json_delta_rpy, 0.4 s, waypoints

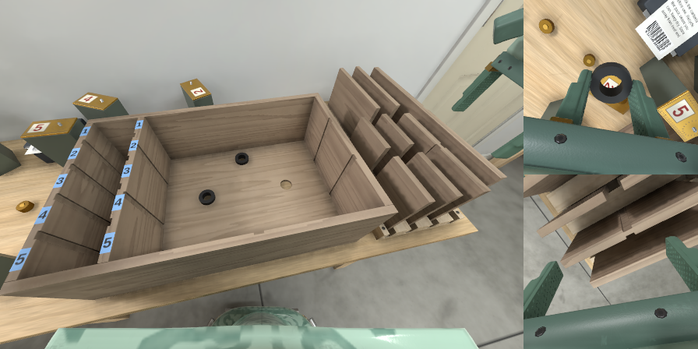R 451 -380 238, 0 1 -100, 100 -6 -1, 110. L 481 640 218, 0 0 -100, 72 -69 0, 40. Base. Head 0 54. Camera 195 0 452, 58 0 -81, 0 -100 0

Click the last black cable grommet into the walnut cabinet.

{"right": {"position": {"x": -0.2, "y": -0.1, "z": 0.0}}, "left": {"position": {"x": 0.8, "y": -151.0, "z": -5.9}, "rotation": {"roll": -0.2, "pitch": 0.2, "yaw": -13.6}, "grip": 0.27}}
